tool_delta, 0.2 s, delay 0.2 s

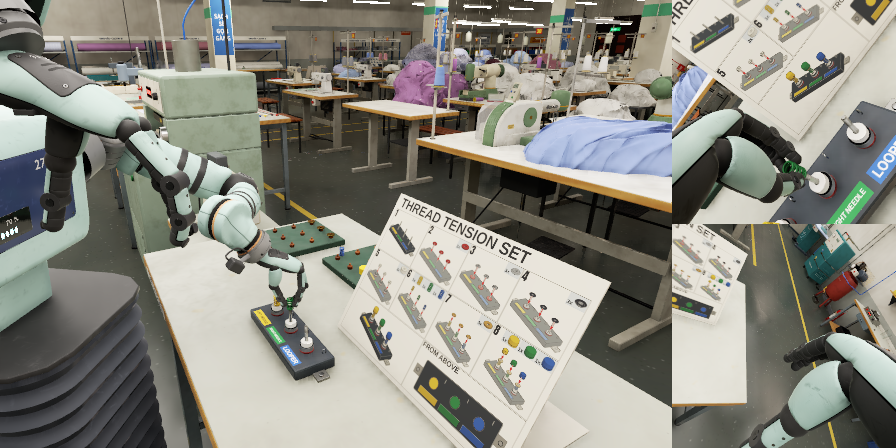R -154 112 291, 0 100 0, 99 0 -15, 81, tips 13 -10 103, 18 89 104, 3 90 105. L -92 447 739, 3 100 1, -94 3 -33, 6, tips 12 -29 104, 20 -47 105, 5 -48 105. Base. Camera 1336, 0 37 93, 100 1 0

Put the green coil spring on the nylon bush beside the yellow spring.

R500500500 L500501523501500500494t500495499i500502499m500503499 B500500500
